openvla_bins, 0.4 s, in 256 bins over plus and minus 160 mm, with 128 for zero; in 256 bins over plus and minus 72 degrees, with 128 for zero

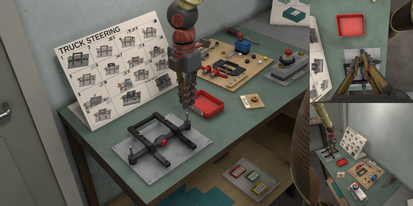R 96 -12 1015, 9 79 61, 62 44 -65, 16. Base. Camera 1621, -7 -79 -61

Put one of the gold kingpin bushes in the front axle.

129 135 133 128 128 128 25 128 128 128
